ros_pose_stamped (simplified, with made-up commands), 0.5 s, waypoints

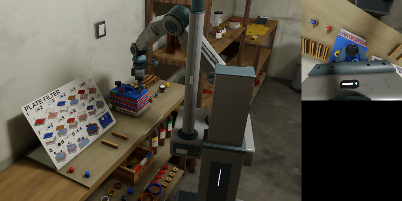R 238 451 160, 1 -1 -100, -97 -23 -1, 36. Base. Camera -1087 78 833, 85 20 -48, 23 -97 0
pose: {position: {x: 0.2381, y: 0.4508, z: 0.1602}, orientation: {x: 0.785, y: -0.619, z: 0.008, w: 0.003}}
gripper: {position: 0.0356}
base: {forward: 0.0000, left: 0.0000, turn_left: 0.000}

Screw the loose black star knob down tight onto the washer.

pose: {position: {x: 0.2381, y: 0.4508, z: 0.1622}, orientation: {x: 0.950, y: -0.312, z: 0.007, w: 0.003}}
gripper: {position: 0.0456}
